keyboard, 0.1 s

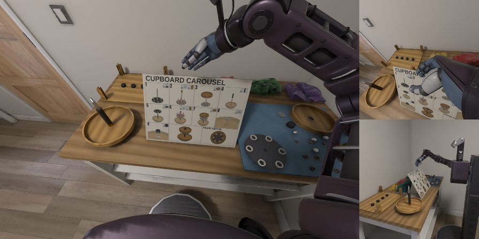R 18 178 357, -75 66 -10, 8 24 97, 31, tips 13 18 104, 17 61 105, 3 61 105, -11 62 103, -24 64 92. Base. Head 6 52. Camera 523, 0 78 62, 100 0 0

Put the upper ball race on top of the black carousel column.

> d20 f8 s10 k1 e2
